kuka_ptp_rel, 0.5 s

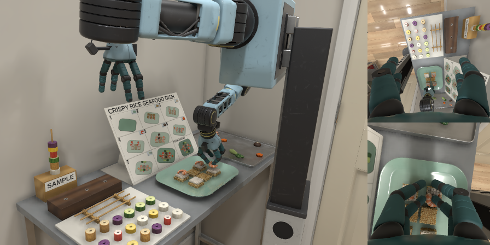R joints 22 33 -88 111 23 -105 -92, 200 -163 67, -4 -43 -90, -100 8 0, 9, tips 19 -13 131, 19 13 131, -19 13 131, -19 -13 131. L joints 92 74 -84 136 -84 95 41, 341 241 390, 0 0 -100, 93 -36 0, 112, tips 19 66 131, 19 -66 131, -19 -66 131, -19 66 131. Torso joints 906. Base. Camera -134 899 560, 38 -87 -30, -91 -41 4

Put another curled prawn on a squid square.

R: PTP_REL {A1 0.00, A2 -0.06, A3 0.03, A4 -0.05, A5 0.01, A6 -0.04, A7 -0.03}
R: GRIP(8.8)
R: SET_ring({ring_x 0.0, ring_y 1.1, ring_z 0.0})
L: PTP_REL {A1 -0.02, A2 0.04, A3 -0.01, A4 -0.06, A5 -0.01, A6 -0.02, A7 -0.10}
